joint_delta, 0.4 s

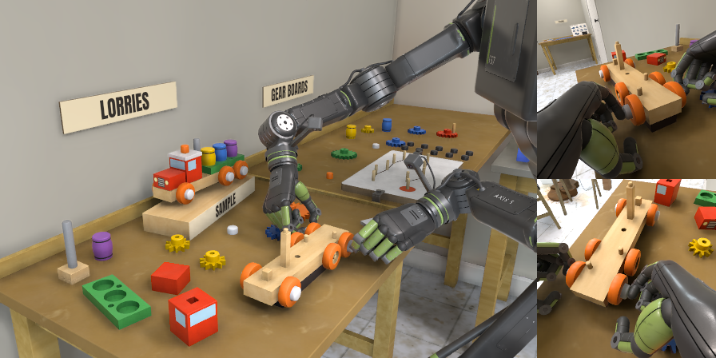R joints 57 -1 -70 47 93 -64 -16, 452 123 824, -56 14 -81, 45 88 -16, 15, tips 17 25 107, 17 67 106, 6 43 74, -10 40 66, -22 39 59. L joints 3 38 -64 121 -48 -91 127, 365 184 812, 62 -8 -78, -56 -75 -36, 15, tips 17 -25 106, 17 -67 105, 6 -43 74, -10 -40 66, -22 -39 59. Torso joints 456. Base. Camera 471 1007 1244, 7 -94 -34, -100 -7 1

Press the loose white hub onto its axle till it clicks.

R487498490530493507519501t500500500i499501504m500500500r500500500l501500499 L520481506479516521489501t500500500i499499504m500500500r500501499l501501500 B500500500
